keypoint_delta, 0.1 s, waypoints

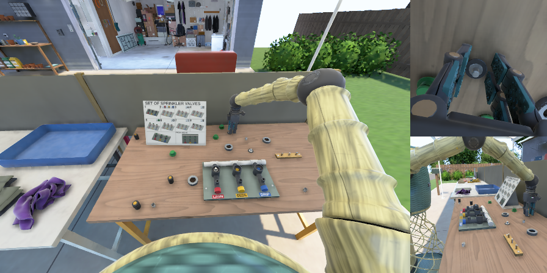R 202 633 811, 0 100 0, 6 0 -100, 32. Base. Head 0 41. Camera 666, 0 65 76, 100 0 0

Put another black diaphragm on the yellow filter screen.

R500503501501501494500501503 B500500500
